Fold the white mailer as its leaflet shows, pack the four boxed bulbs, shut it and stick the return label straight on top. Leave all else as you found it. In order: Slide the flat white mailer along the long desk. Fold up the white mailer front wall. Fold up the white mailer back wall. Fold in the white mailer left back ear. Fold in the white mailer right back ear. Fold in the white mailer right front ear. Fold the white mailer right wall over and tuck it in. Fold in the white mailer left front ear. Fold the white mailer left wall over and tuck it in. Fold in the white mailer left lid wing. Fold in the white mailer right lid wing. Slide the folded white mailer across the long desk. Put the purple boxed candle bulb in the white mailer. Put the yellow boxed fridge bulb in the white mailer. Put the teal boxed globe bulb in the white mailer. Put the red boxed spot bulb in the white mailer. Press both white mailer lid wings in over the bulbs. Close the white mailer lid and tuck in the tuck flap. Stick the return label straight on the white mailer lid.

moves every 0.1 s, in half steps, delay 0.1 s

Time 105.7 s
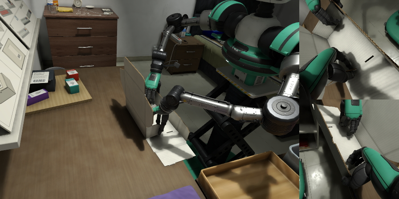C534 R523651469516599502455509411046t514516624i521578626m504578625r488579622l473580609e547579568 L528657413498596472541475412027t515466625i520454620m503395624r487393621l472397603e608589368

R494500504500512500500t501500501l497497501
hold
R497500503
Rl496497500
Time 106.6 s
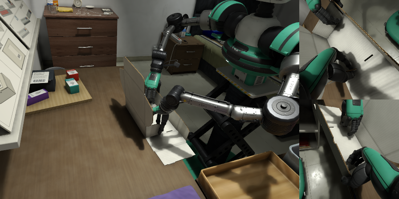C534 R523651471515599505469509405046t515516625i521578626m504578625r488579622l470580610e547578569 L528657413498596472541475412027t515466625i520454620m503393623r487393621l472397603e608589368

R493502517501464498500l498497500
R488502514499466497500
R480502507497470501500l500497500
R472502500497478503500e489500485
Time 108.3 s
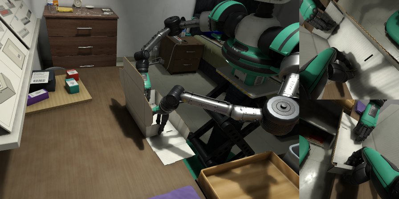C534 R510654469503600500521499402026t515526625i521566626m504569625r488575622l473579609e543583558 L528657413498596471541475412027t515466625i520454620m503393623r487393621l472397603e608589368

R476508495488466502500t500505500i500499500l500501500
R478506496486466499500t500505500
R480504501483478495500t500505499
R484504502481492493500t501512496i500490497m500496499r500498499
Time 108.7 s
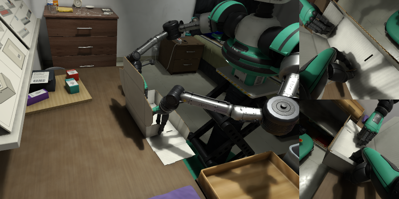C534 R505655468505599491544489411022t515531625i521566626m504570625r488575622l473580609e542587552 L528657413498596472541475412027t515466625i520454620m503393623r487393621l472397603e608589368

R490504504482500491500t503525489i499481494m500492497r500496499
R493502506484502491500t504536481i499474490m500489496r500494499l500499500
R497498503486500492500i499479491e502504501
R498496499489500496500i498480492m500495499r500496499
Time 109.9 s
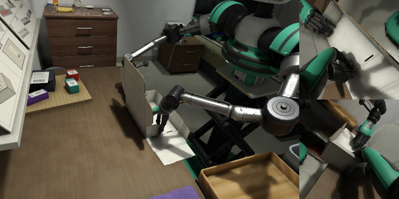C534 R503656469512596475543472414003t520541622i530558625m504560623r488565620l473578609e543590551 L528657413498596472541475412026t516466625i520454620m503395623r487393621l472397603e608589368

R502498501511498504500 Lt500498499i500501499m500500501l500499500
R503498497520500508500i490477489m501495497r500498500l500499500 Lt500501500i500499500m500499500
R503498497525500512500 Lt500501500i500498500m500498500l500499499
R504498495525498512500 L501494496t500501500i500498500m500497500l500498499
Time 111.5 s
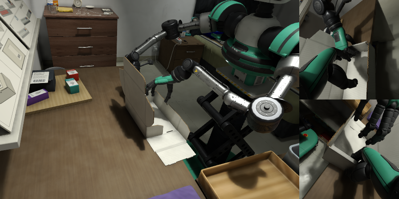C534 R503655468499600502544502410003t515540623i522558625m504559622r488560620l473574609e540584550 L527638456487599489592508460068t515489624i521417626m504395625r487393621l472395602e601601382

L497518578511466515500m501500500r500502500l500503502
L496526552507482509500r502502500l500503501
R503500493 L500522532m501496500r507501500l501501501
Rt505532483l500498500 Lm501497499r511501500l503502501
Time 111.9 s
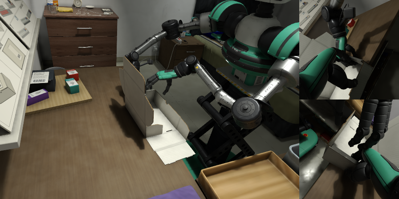C534 R503656469499600500544500410003t515540623i522558625m504559622r488560620l473572609e540584551 L526639469477597492597522486065t515489624i521417626m504400626r478395621l469400605e600608394

Lr513502501l503503501
Lr514502501l503504502
Rt505531483r500497499l500498500 Lr515503501l502502501
Lm499499500r516503501l502502501
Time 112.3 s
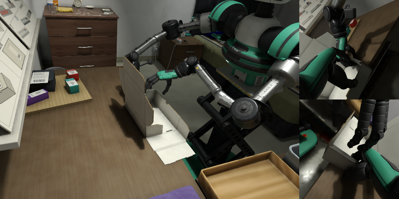C534 R503656469500600499544499410003t515541623i522558625m504559622r488560620l473571609e540584551 L526640469477597492597522487066t515489624i521417626m505399625r478395621l471404607e600608394

Lr517504502l501502501
Rl500498500 Lr518504502l501504501
Lr519505501l501504501
Lr519505501l500504501
Rr501496499l500497499 Lr520505500l500503501
Lr521506500l500504501
Lr522506500l500504501
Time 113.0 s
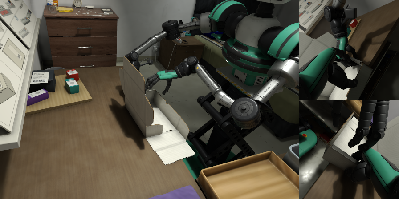C534 R503656469499600499544499410003t515541623i522558625m504559622r488560621l473565608e540584551 L526639469476597491597523487066t515489624i521417626m505400625r479395621l472414609e600608394

Lm498498501r523506500l500503500
Lr524507500
Lm498497500r525507500
hold
Lr525508501
hold
hold
Rt505530484r500495498l500499500
Lr525509500
Lm498496499
hold
hold
hold
hold
Lr524509500
Lr524510500
Lm498495499
Lr524510500
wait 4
Lm498494499
Rt506530484m501493497r501494497 Lr524511500
hold
hold
Lr524511501
hold
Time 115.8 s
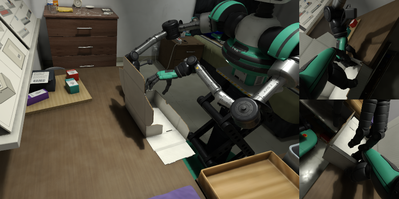C534 R503656469499600499545499411003t516540623i522558625m505559622r489559620l473564608e540584551 L526639469476597492597523487066t515489624i521417626m504400626r479396621l472415609e600608394

hold
Lr524512501
hold
Lm498494500
hold
hold
Lr524513501
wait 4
Lm498493499r524513501
Rt506529485
L507514514t500497500i500502500m499501500r514509501l500502500
L519512518501508492500m500509500r510511500e496498500
L522512522i500502500m500511500r509513500
L513512520499508491500m500511500r509515501
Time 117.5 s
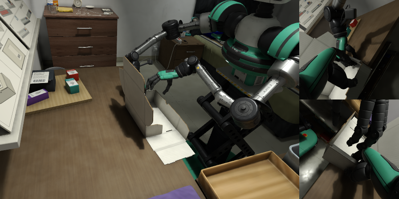C534 R503655469499600500545500411003t516539623i522557625m505558622r489558620l473564608e540584551 L529641472478597492597521486058t515487624i521419626m504409626r488406621l472417609e599609394

L495508502m500511500r500510500
L491506501t500498500i500502500m500499500r500512500
Rt505531484m500495497r500496498 L493504501t500488498i500507499m500500499r500509500
Lt500501500i501500500m500504500r500501500
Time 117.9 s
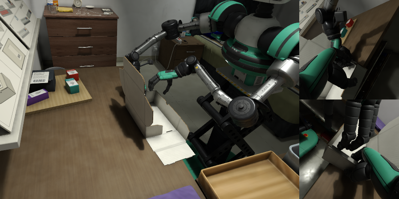C534 R503655468499600502544502410003t516539623i522557625m505558622r489558619l473564608e540584550 L527642472480598492597519484048t515481624i521424625m504412625r488418621l472417609e598608396

L500502500t500503500i500498500m500505500r500501500
Lm500505500
Lm500503500
Rt504525488i497481492m500496498 L496502499
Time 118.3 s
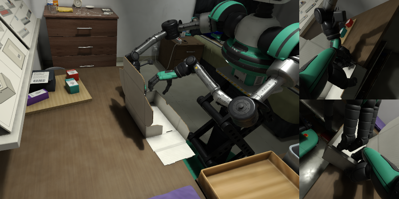C534 R503655468499600502544502410003t516539623i522557625m505558622r488558619l473564608e540584550 L527642472480598492597519484052t515486624i521420625m504418625r488418621l472417609e598608396

Rt503519492i498485494m500498499r500497499 L489508496500502500500
Rt503515494i500488496m500499499r500498499 L487516495
Rt503513496i503492498m499500500r500499500 L491520494
Rt502511496i500491497r500500499 L499524497
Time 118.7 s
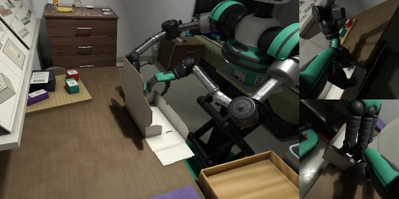C534 R503655468499600502544502410005t516539624i521558626m504559622r488559620l473564608e539584550 L525644472479597493597520483052t515486624i521418625m504419625r488419621l472417609e599608395

Rt501510497m500501501r500501500l500501501 L501530496501500498500
Rt501512496m500499500 L502530494
Rt501511496i500491497m500499500r500502501 L502530494i500503500
Rt503511496i500490497m500501501r499503502l500499500 Li500504501
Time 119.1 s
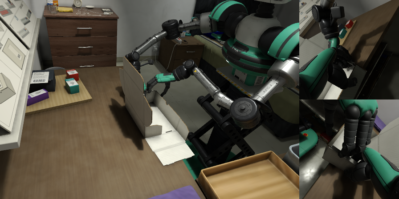C534 R503655468498600502544502410005t515538624i521558626m504559622r488560620l473565609e540584550 L525645472476597494596522483053t515486624i521416625m504420625r488419621l472417609e600609395

Ri500491498m500500501 Li500506501
Ri499491497m500501501 L500528494
Rr500499500l500499500 Li501507501m501500500
Li501507501
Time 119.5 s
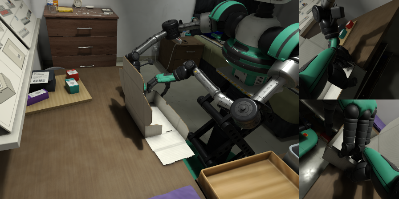C534 R503655468499600502544502410006t516538624i520557626m504560624r487562621l472564609e540584550 L525645472476597494596523483053t515486624i521417625m504420625r488419621l472417609e600609395

Rt502510497 L500522494i501508501
Rl500499500 L501508492
L502502490i501509500
L503510488
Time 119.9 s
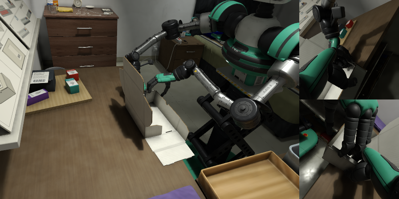C534 R503655468499600502544502410006t516538624i520558626m504560624r487561621l472563609e540584550 L525644471478597494596521483052t515486624i522417626m504420625r488419621l472417609e600609395

L504520489i499509499
L506530490i498510499
L504536489
L504536489i498512499
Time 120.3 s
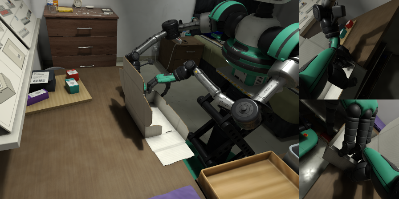C534 R503655468499600502544502410006t516538624i520558626m504560624r487561621l472563609e540584550 L526645471476597495596523482053t515486624i522416625m504420625r488419621l472417609e601609394

Li498514500e500498500
Rt501510497l500499500
Li498516500
Li498517499
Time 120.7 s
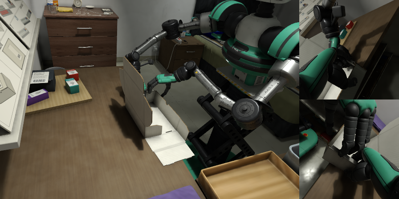C534 R503655468499600502544502410006t515538624i520558626m504560624r487561621l472562609e540584550 L526645471475597495595524482054t515486624i522415625m504420625r488419621l472417609e601609393

Li498518499
Rt501506498i500495498 L501524487t500503500i498516499m500497500r500498500l500498500
Rt500501500i500499500 L499504491
Rt500499500i500501500m500501500r500501500l500501500 L501486487496498490500i498517499
Rt500498500i500501500m500502500r500502500l500502500 L506472474499504493500
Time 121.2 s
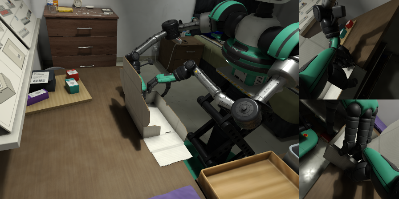C534 R503656468499600502544502410008t516538624i520561627m504561624r487561621l472562609e540584550 L526643469479598494596520482052t515489624i521424626m504420625r488417621l472415609e600608393

Rt500497500i500500499m500503500r500503500l500503500 L513468456501508498500i498510499
Rt500497500i500500499m500503500r500503500l500504500 L524482434503514499500i498505499m500496501
Rt499491500i500506499m500508501r500507500l500507500 L529494423504516500500i500495500e553468416
Rt499486500i500511499m500511501r500510500l500509500 L530498419504518500500i501488501
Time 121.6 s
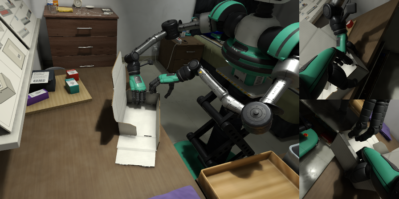C534 R503656468499600502544502410017t516533624i520564626m504565624r487566621l472567609e540584550 L530640457478598497594520474051t515489624i519429625m504417626r488417621l472415609e608603379

Rt499485499i501511498m500508501r500507500 L523498432503516499500i502489501
Rt499489499i501507499m500503501r500502500 L512498464i501493500
Rt500496499i502503499m500499500l500501500 L504500491
Rt500507500i501501500m499500500r500497500l500498500 Lm500501500
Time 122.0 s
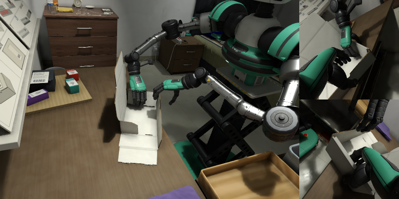C534 R503655468499600502544502410041t515518624i521576624m504573625r487572621l472574609e540584550 L533639448478598500592521467057t515489624i521418625m504417626r488417621l472415609e615599370

Rt502520497i500493500m500497499 Li500499500
Rt503531492i499486498m500494498
Rt503533489i499481497m501493498
R502500501t501520493m500496499
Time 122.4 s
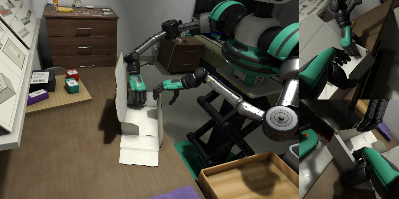C534 R503656468499600502544502410017t516538621i521573625m504567623r487569621l472572609e540584550 L533639448479598500592520467057t515489624i521417625m504417626r488417621l472415609e615599370

R504500501t500508498i500488498m500498500r500498501l500497500
Rt500502500i500491498m500500501r500497501
Rt500498501i500494499m500501501
Rt500497501i500496500m500502501
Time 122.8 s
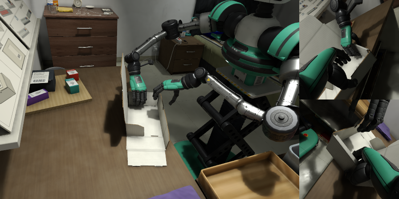C534 R504656468499600502544502410020t515533623i521571625m504567624r487567622l472569609e540584550 L533639448479598500592520467057t515489624i521417625m504417626r488417621l472415609e615599370

Rt499496501i500498500m500502501
Rt499496501i500499500m500502501
Rt499498501i500498500m500500501r500498500l500498500
hold
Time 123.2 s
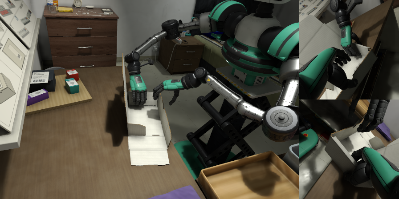C534 R504656468499600502544502410026t514529624i521571625m504569626r487566622l472568609e540584550 L533639448479598500592520467057t515489624i521417625m504417626r488417621l472415609e615599370

Rt501501500i500499500
Rt501504499i500498499m500499499 L503496486500502500500
Rt501507498i500496499m500499499 L509484452502504501500
Rm500499499 L517480421502508501500
Rt500506499i500495500m500499500 L524488408503516499500
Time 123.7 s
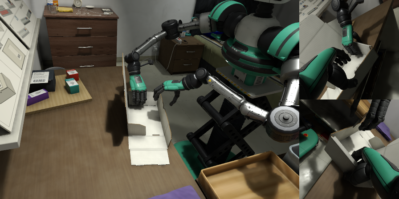C534 R503656469499600502544502410023t515531624i521570625m504568625r487565622l472567609e540584550 L534637442478598501592521466057t515489624i521417625m504417626r488417621l472415609e622594364

L526498407504522500500
R503498499i500495499m500499500l500499500 L526500407504524500500
R503498499500502500500t500506499i500495499m500498500r500499500l500498500 L528500408505522498500
R503500499500504500500r500498500 L527500410505522498500
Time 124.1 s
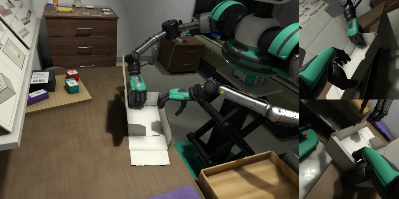C534 R504656468499600502544502410020t515532624i521569625m504567625r487565622l472567609e540584551 L540636421479598507585522452057t515489624i521417625m504417626r488417621l472415609e638579354

R503500499500504500500 L525500411504522500500
R503498499500504500500t501506498i499494499m500499500l500499500 L525500411504522500500
R503498499r500499500l500499500 L522500418504520500500
R503498499500504500500m500499500 L513500451504512500500
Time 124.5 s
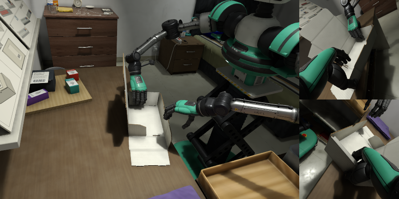C534 R504655468499600502541502409018t515533624i521568625m504565625r487563622l472565609e540584551 L545636402481597513577523440057t515489624i521417625m504417626r488417621l472415609e647571352

R503500499l500499500
R503500499500504500500i500495499
L499498502
hold
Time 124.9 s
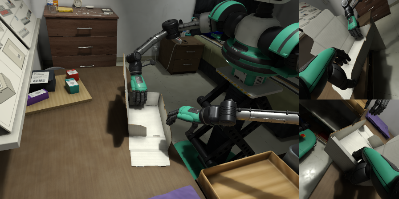C534 R505656468499600502539502408017t515534623i521568625m504564625r487562622l472564609e540584552 L546636398481597515575524438057t515489624i521417625m504417626r488417621l472415609e648571352

hold
hold
Rt500505499
R500498500
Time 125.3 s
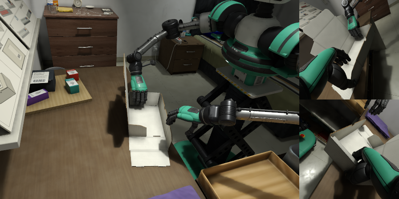C534 R505656468499600502539502408016t515534623i521567625m504564625r487562622l472564609e540584552 L546636398482597515575524438057t515489624i521417625m504417626r488417621l472415609e648571352

R499498502i500495499 L501498503
Rm500499500r500499500
R500498500l500499500
R500498500i500495499 L500500500
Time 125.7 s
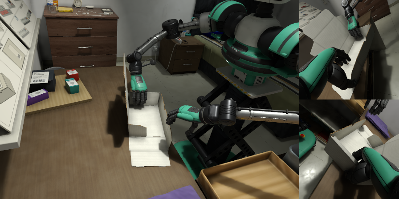C534 R505655468499600502538502408014t514535623i521566625m504563625r487561622l472563609e540583552 L546636399482597515575524438057t515489624i521417625m504417626r488417621l472415609e648570352

Rt501505499
Rt501507498i500494498m500499499
R499496502492494499500t502514496i500490498m500497499
R499496504484488498500t502514495i499490497
R498496506480484496500i499490497m500497499r500499500
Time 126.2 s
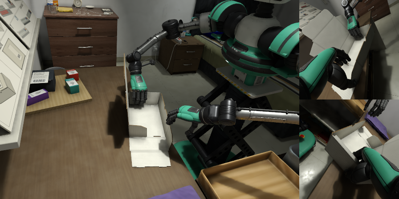C534 R504655468500600494544495410006t515541622i521564625m504560624r487561622l472563609e541585553 L546636399482597515575524438057t515489624i521417625m504417626r488417621l472415609e648571352

R495498507478480496500t501510497i499490497r500498500l500498500
R496498505479480494500t501509497m500498500
R497498503483482493500t501511496i500488496l500499500
R496498500487482495500t502515494i500486495m500496499
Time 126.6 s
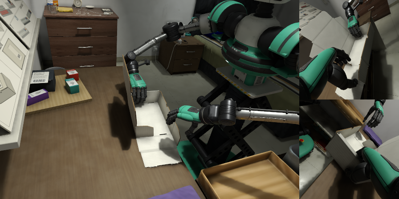C534 R504654469505598481554482418005t514541622i521563625m504560624r487559622l472561609e542588551 L546636399482597515575524438057t515489624i521417625m504417626r488417621l472415609e648571352

R497500501491484496500t503518492i500485495m500494497
R498500499494488498500r500497498e494496483
R498498499498492499500i499488496r500496498l500498499
R500498500500496500500t505520492i498487495m500493497r501494498
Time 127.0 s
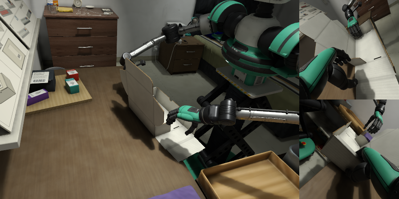C534 R503654468509597478562477425004t513541622i522561624m504560624r487559622l472561609e541588547 L546636399482597515575524438057t515489624i521417625m504417626r488417621l472415609e648570352

Rr501496499
Ri499486495
R500498500
R500498500502502501500 L498500510t500499500r500502500l500502500
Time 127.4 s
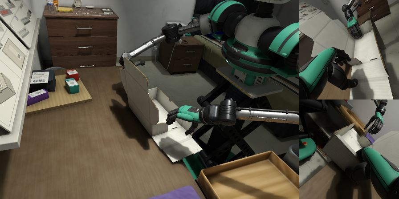C534 R503654468509597478562478425004t514542622i521561625m504560624r488558622l472560608e540588547 L546636399482597515575524438057t515489624i521417625m504417626r488417621l472415609e648571352

R501500498507506503500 L489500543497492501500t500493500i500503500m500502499
R500502496515510506500 L482498577496482500500t500498500
R500500494519512507500t504521490i499484494m501492496r500496499 L479496595496480500500t500493500i500504500m500503500
R500500496521512506500t505522489 L476494598496478500500t500501500i500501500m500501500
